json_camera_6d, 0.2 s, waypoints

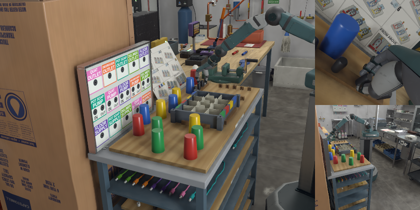R 279 -139 2021, 5 93 37, -83 -17 53, 15, tips 15 31 125, 24 61 126, 7 61 125. Base. Camera 689, -5 -93 -37
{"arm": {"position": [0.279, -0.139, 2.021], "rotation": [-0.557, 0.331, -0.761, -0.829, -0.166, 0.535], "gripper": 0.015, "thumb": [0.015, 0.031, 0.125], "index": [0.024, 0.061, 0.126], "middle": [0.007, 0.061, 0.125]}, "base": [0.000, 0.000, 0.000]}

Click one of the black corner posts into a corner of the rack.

{"arm": {"position": [0.279, -0.139, 2.021], "rotation": [-0.557, 0.331, -0.761, -0.829, -0.165, 0.535], "gripper": 0.000, "thumb": [0.016, 0.044, 0.121], "index": [0.023, 0.056, 0.124], "middle": [0.007, 0.057, 0.123]}, "base": [0.000, 0.000, 0.000]}
